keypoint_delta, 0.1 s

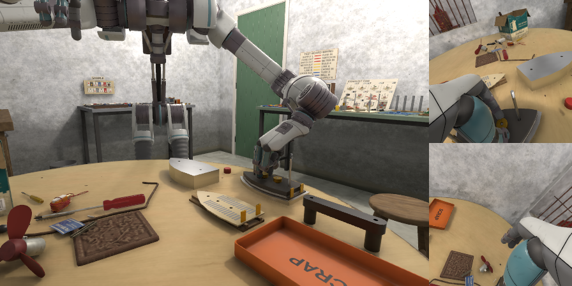R -309 -132 563, 0 100 0, 25 0 -97, 119, tips 21 -14 152, 30 130 154, 6 130 155. L 152 239 715, -15 96 23, 79 -2 61, 7, tips 21 -38 153, 24 -77 154, 9 -54 84. Base. Camera 291, 0 21 98, 100 0 0

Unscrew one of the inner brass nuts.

R500500499499501501499501501 L509500513472500477495500475t501492498i501508498m500500497 B500500500
